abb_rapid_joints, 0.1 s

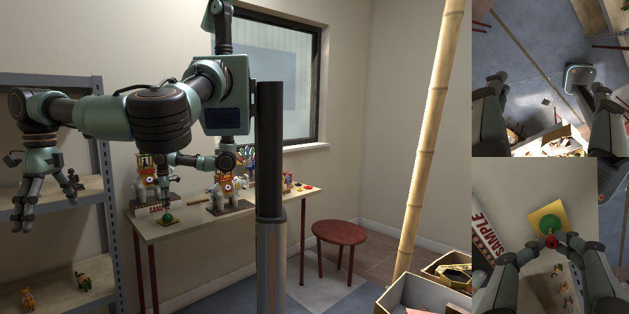R joints -4 1 103 0 -99 -117, 396 -241 103, 0 -1 -100, -45 89 -1, 12, tips 0 -15 146, 12 14 146, -12 15 146. L joints 1 72 113 -107 97 -67, 406 449 338, 1 -1 -100, 0 -100 1, 126, tips 0 75 145, 12 -74 147, -12 -74 147. Torso joints 887. Base. Camera -54 976 550, 7 -98 -17, -100 -7 -2
T_ROB_R: MoveAbsJ [-3.9,0.5,102.8,0.0,-98.9,-116.6], vmax, fine, tool0;
T_ROB_R: g_MoveTo 12.1;
T_ROB_R: Set_thumb [0.0,-14.9,145.8];
T_ROB_R: Set_index [11.5,13.7,146.2];
T_ROB_R: Set_middle [-11.5,15.0,146.2];
T_ROB_L: MoveAbsJ [0.5,71.8,113.4,-106.5,97.0,-67.5], vmax, fine, tool0;
T_ROB_L: g_MoveTo 126.1;
T_ROB_L: Set_thumb [0.0,75.1,145.5];
T_ROB_L: Set_index [11.5,-74.1,146.5];
T_ROB_L: Set_middle [-11.5,-74.1,146.5];
Set_torso [887.1];
Set_base [0.0,0.0,0.0];

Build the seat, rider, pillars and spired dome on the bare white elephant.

T_ROB_R: MoveAbsJ [-4.3,1.1,103.2,0.7,-98.9,-116.4], vmax, fine, tool0;
T_ROB_R: g_MoveTo 0.0;
T_ROB_R: Set_thumb [0.0,-9.1,143.9];
T_ROB_R: Set_index [11.5,9.1,144.3];
T_ROB_R: Set_middle [-11.5,9.6,144.6];
T_ROB_L: MoveAbsJ [0.5,71.9,113.5,-106.5,97.0,-67.5], vmax, fine, tool0;
Set_base [0.0,0.1,0.0];
